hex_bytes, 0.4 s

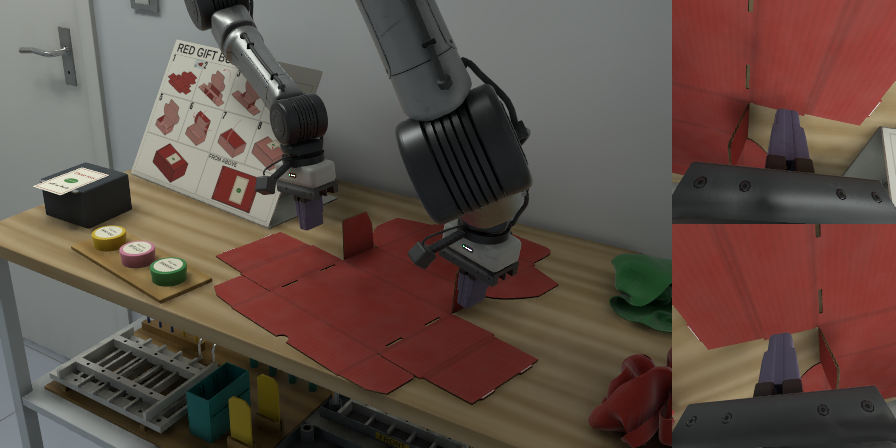R 188 555 976, -6 99 11, -66 -12 74, 0. L -42 555 1228, 10 99 -6, -69 12 72, 0. Base. Camera 1472, 0 42 91, 100 0 0

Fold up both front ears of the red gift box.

BD66D484F91675A85DFFFBD192B8536E57497AAFFF800800800
